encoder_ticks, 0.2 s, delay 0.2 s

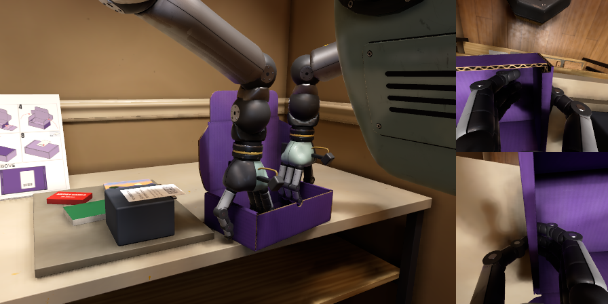R joints 96 24 -118 79 -65 10 39, 597 -177 32, 0 1 -100, -28 96 1, 3, tips 0 -9 141, 23 12 145, 0 12 145, -23 12 145. L joints 97 8 -117 92 -67 6 93, 491 34 24, -2 6 -100, -17 98 7, 36, tips 0 28 145, 23 -28 147, 0 -25 147, -23 -27 147. Torso joints 674. Base. Camera -108 340 321, 89 -41 -20, -41 -91 2
3139,2324,706,2945,1303,2167,2491,3,0,-9,141,23,12,145,0,12,145,-23,12,145,3147,2142,713,3097,1283,2119,3105,36,0,28,145,23,-28,147,0,-25,147,-23,-27,147,674,0,0,2048

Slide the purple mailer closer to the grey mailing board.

3123,2314,699,2929,1314,2163,2488,0,0,13,129,23,-2,140,0,-2,140,-23,-2,140,3155,2176,730,3121,1286,2094,3154,22,0,21,145,23,-20,147,0,-19,147,-23,-20,147,674,0,0,2048
